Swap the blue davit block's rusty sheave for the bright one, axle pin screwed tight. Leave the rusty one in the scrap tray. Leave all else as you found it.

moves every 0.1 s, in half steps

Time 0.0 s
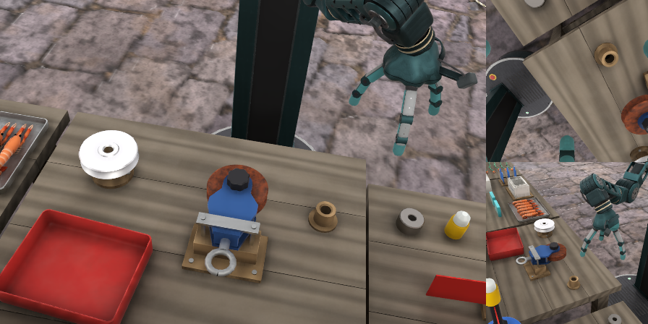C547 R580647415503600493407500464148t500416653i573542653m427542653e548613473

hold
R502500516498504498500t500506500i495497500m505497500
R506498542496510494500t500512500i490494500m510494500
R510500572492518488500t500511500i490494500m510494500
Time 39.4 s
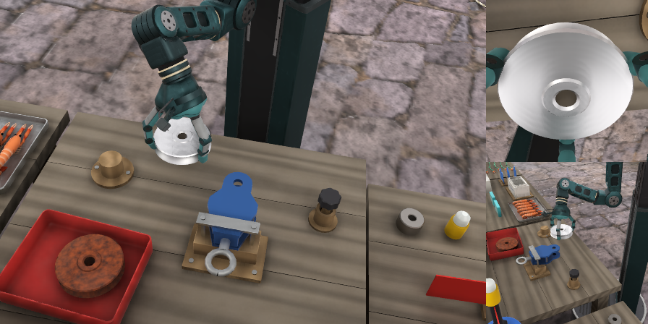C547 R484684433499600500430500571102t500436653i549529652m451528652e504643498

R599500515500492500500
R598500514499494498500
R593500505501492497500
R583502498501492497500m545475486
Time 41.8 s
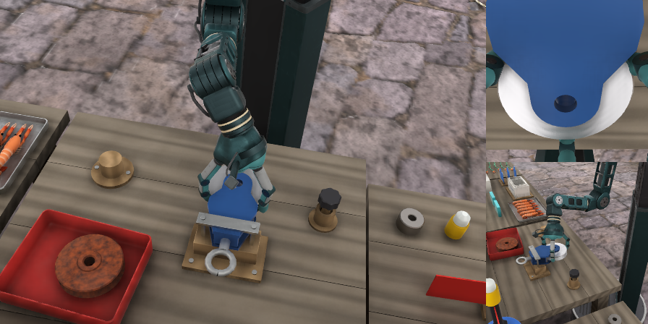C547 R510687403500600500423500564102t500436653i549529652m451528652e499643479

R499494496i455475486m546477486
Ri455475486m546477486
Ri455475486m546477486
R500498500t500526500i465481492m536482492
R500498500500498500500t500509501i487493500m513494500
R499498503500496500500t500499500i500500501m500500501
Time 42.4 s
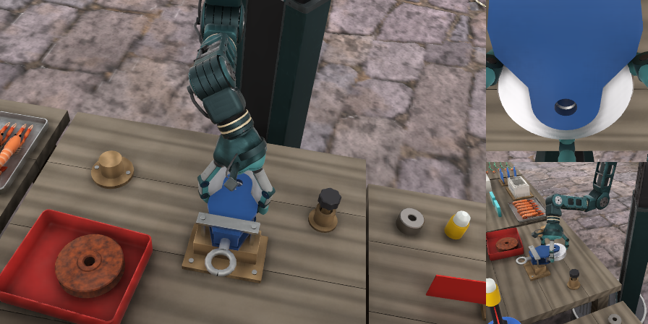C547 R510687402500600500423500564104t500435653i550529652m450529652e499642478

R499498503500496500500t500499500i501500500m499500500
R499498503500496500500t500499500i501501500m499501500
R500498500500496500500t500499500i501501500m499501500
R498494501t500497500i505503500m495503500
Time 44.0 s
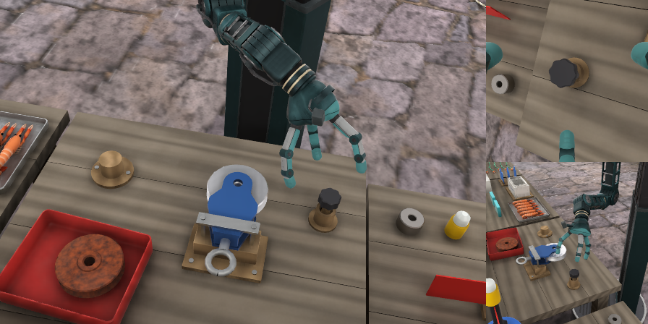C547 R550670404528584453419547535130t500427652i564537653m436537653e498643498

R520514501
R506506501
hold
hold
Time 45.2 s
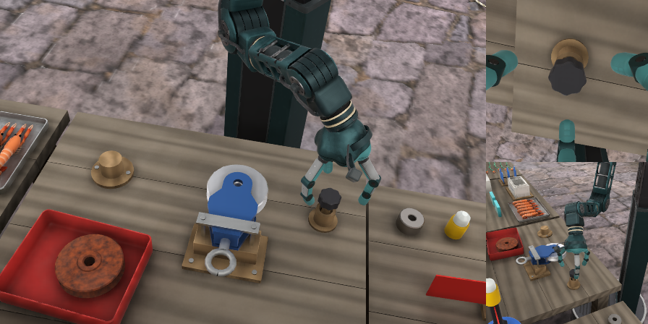C547 R556680400502600495412504546093t500441652i546526653m454526653e511640469

R502538499511500505500t500508500i490494500m510494500
R500534500t500509500i490494500m510494500
R500520500t500509500i495497500m505497500
Rt500512500i496498500m504498500
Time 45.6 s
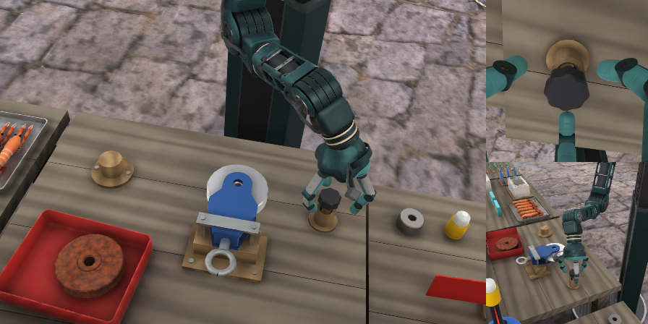C547 R556687400500600500411500546070t500451652i535520653m465520653e512639467

Rt500503500i495497499m505497499
Rt500513498i481489494m519489494
Rt500503500i497498500m503499500
R498500501t500508500i497498501m503498501
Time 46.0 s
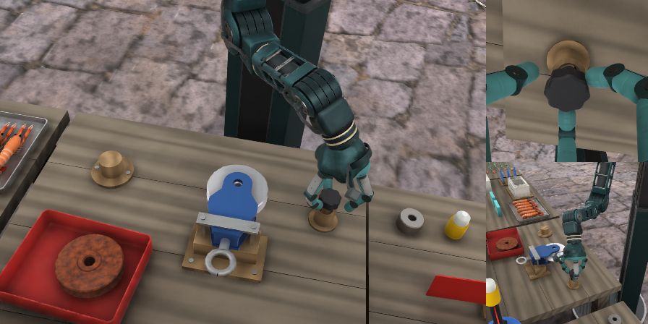C547 R556687400500600500411500546045t500463651i524514650m476514650e512639467

Rt500509501i504503502m495503502
Rt500511501
Rt500511500
Rt500504498i492495498m508495498
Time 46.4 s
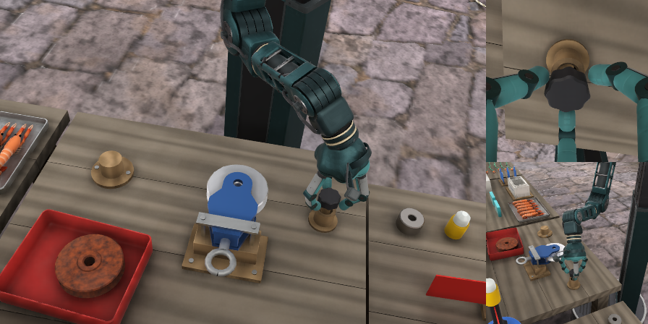C547 R556687400500600500411500546045t500473653i528516652m471516652e512639467

Rt500513494i477487491m523487491
Rt500523487i465480480m535480480
Rt500529483i461477472m539477472
R500492500t500528484
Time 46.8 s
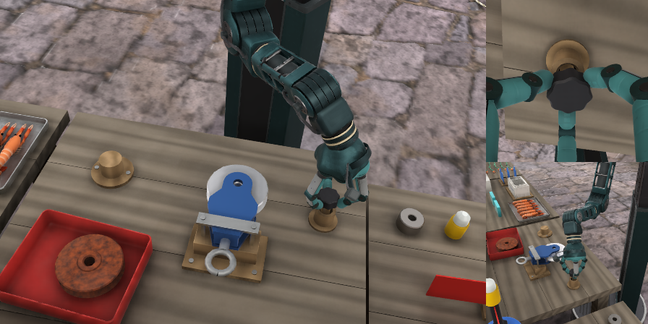C547 R556687400500600500411500546035t500477650i523513651m476514651e512639467

R500480500t500527485
R500460500
R500440500
R500420500
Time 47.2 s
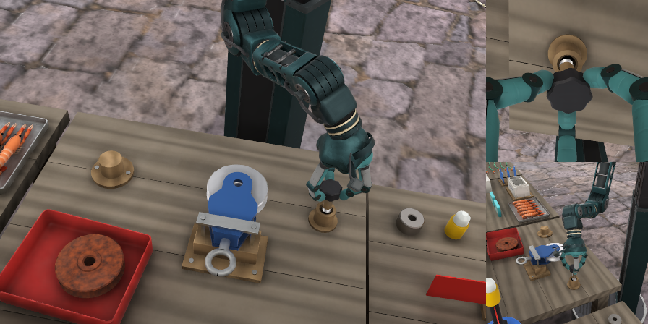C547 R556679400500600500411500546035t500477650i523513651m476514651e512639466

R494408499
R468416502
R437432503
R414458505
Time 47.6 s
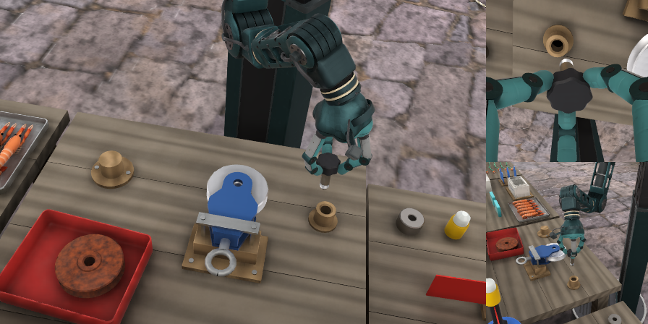C547 R549662400500600499411501547035t500477650i523513651m476514651e512637462

R398480506
R392492507
R392494505
R395496505
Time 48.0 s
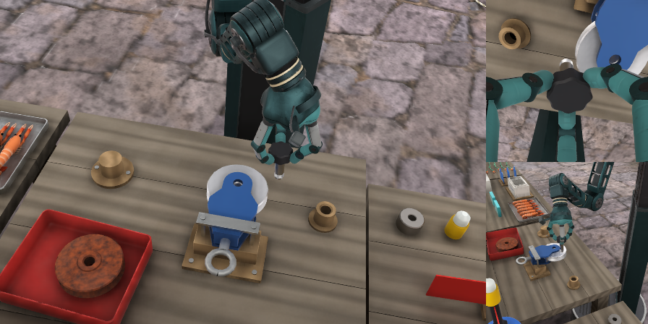C547 R526659402501600500411501546035t500477650i523513651m476514651e503639464

R402498505
R433512504
R465522502
R487516502
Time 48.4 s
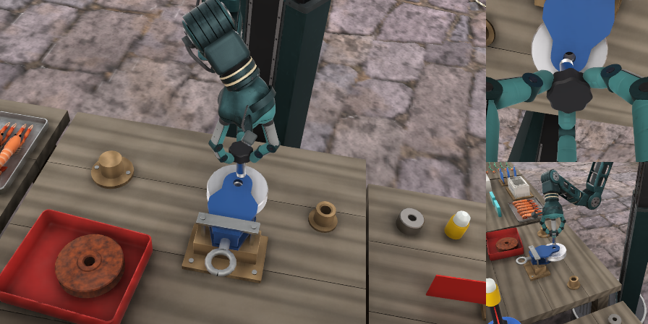C547 R510661402501600500411501546035t500477650i523513651m476514651e498639466

hold
hold
hold
R499510498
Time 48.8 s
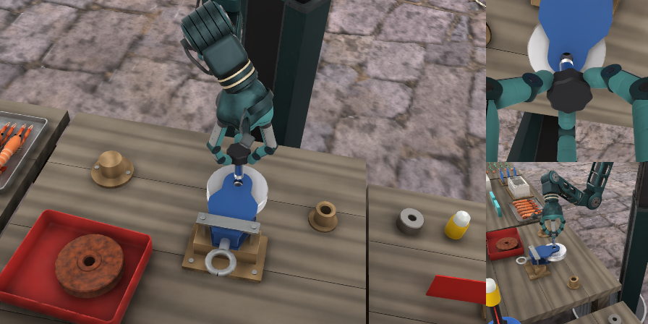C547 R510661402500600500411500546035t500477650i523513651m476514651e498640466

R499522498
R500530500
R501534502
R503540501t500526486m539477472
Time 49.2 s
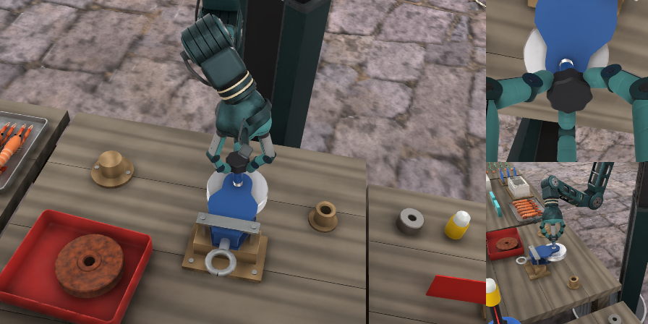C547 R510668402500600500411500547035t500477650i523513651m476514651e498640469

R503544501
R501540502
R500528500500504500500
R500516500500522500500
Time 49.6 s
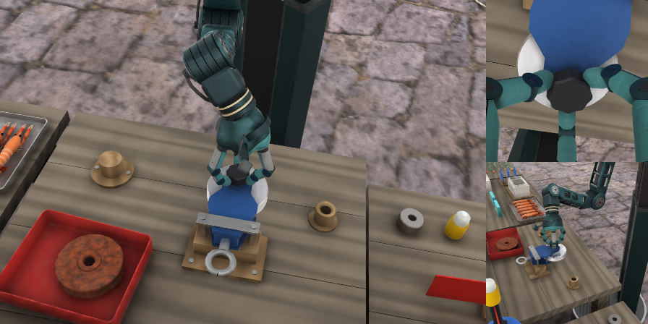C547 R510676402500600500412500547035t500477650i523513651m476514651e499641472

R501506502500544500500
R499506503500556500500
R499504503500558500500
R498502504500558500500
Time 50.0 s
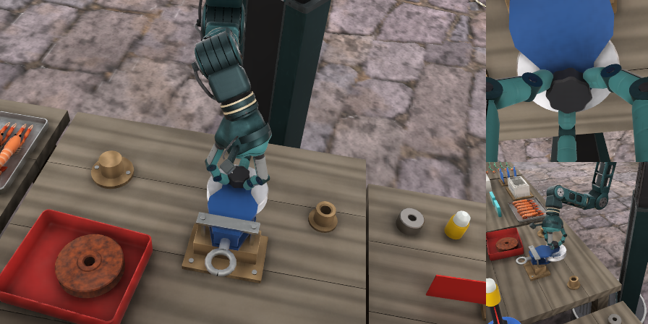C547 R510677402499600500435499576035t500477650i523513651m476514651e500642477

R498502504499554498500
R499502503499534498500
Rm538477472
hold
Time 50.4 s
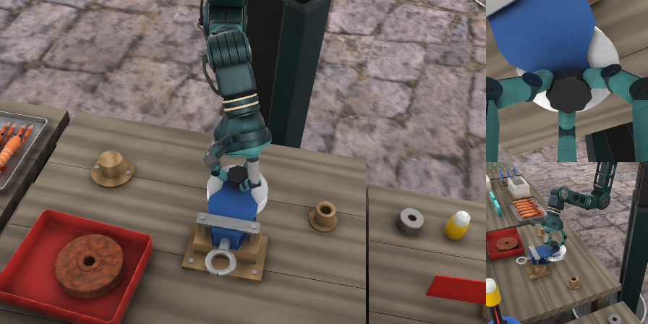C547 R510677402500600500457500590035t500477650i523513651m476514651e500643479

R501502504m538477472
R500498500500500500500m538477472
Rm538477472
Rm538476472
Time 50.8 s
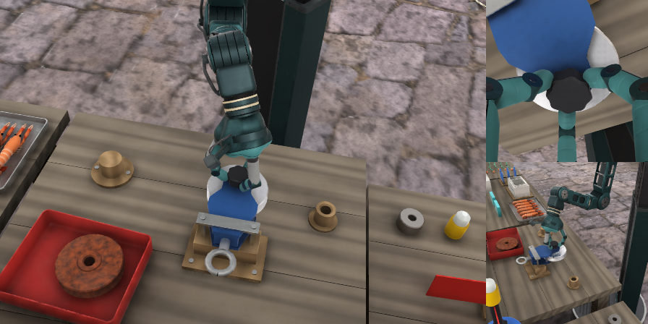C547 R510676402499600501456499590035t500477650i523513651m476514651e500642478

Rm538476472
R500500500t500523489i467480478m533479478
R499502503497508499500t500510496i485491493m516490493
R499502506497518499500t500499500i500500501m500500501
R484502506499514498500i501500500m499500500
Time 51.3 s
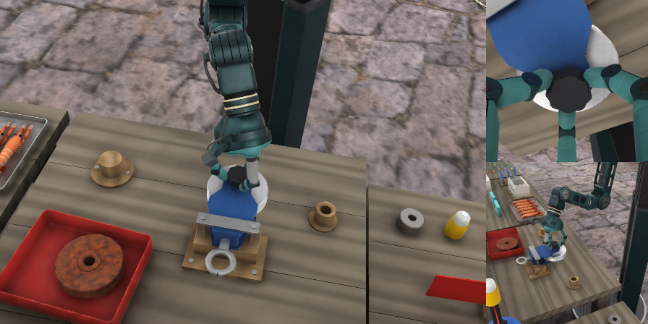C547 R510676402500600500462500593037t500475651i524514651m476514652e500643480

R467500505500504500500t500499499i501501500m499501500
R463498488500498500500t500500499i502501499m499500499
R471498467500496500500t500498499i504502500m500500499
R497500456498496501500t500493501i506503501m501500499
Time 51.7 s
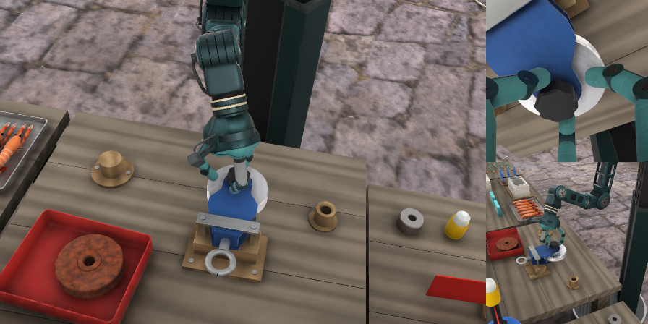C547 R505676400501600501462500593050t500473651i525515651m462522653e499642477

R529500457i506503501
R549500472498498501500t500495501m513493498
R554502495498496501500t500497501m516491498
R546502525m511494498
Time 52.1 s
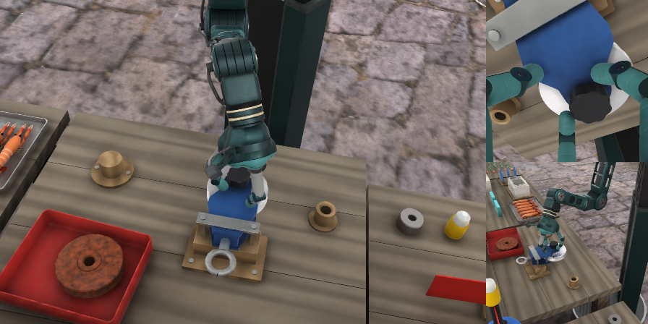C547 R514676395500600500460500592055t500465652i530518652m468518652e501641473

R531498547500498500500m502499500
R512500562502496499500m498501501
R500502568i488493499
R482502553501498497500i484491498
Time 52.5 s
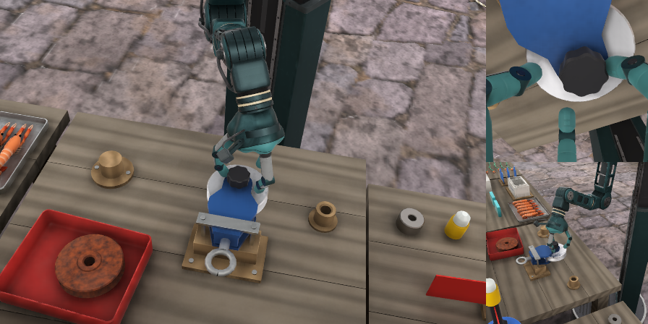C547 R516676406500600500458500591060t500464653i538522653m470517652e501643483

R465500533500496500500i488493498m499501500
R449502510i498499499
R443502490502498499500i502501500
R438504472502498503500t500507499
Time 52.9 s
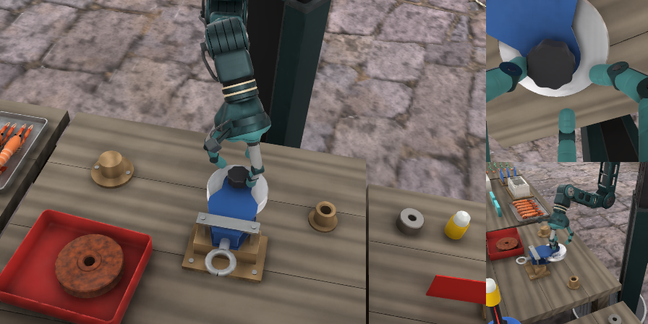C547 R509676409501600499454502589063t500451654i529517652m469518652e500643486

R447506461t500516498
R473504456503500501500t500517497
R504500449500498500500
R532498454498496501500t500499500
